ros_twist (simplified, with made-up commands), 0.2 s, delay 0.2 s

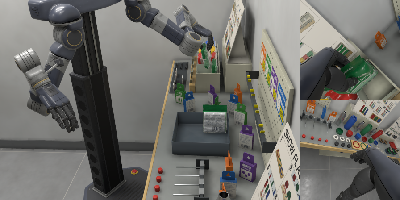R 290 -444 1109, 0 -1 -100, 100 0 0, 96, tips 15 -12 123, 21 106 124, 4 106 125, -13 107 122, -28 104 102. L 257 526 1041, 8 5 -100, -93 -34 -9, 11, tips 15 -31 126, 21 -59 126, 4 -56 126, -12 -52 122, -28 -52 109. Base. Camera 1200 -979 1708, -60 64 -48, 76 64 -9

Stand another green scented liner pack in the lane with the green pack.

right_twist: {linear: {x: 0.001, y: -0.002, z: -0.001}, angular: {x: 0.00, y: 0.00, z: 0.00}}
right_gripper: {position: 0.096}
right_thumb: {thumb_x: 0.000, thumb_y: 0.000, thumb_z: 0.000}
right_index: {index_x: 0.000, index_y: 0.000, index_z: 0.000}
right_middle: {middle_x: 0.000, middle_y: 0.000, middle_z: 0.000}
right_ring: {ring_x: 0.000, ring_y: 0.000, ring_z: 0.000}
right_little: {little_x: 0.000, little_y: 0.000, little_z: 0.000}
left_twist: {linear: {x: 0.000, y: 0.000, z: 0.000}, angular: {x: 0.00, y: 0.00, z: 0.00}}
left_gripper: {position: 0.000}
left_thumb: {thumb_x: 0.000, thumb_y: 0.000, thumb_z: 0.000}
left_index: {index_x: 0.000, index_y: 0.000, index_z: 0.000}
left_middle: {middle_x: 0.000, middle_y: 0.000, middle_z: 0.000}
left_ring: {ring_x: 0.000, ring_y: 0.000, ring_z: 0.000}
left_little: {little_x: 0.000, little_y: 0.000, little_z: 0.000}
cmd_vel: {linear: {x: 0.000, y: 0.000}, angular: {z: 0.00}}
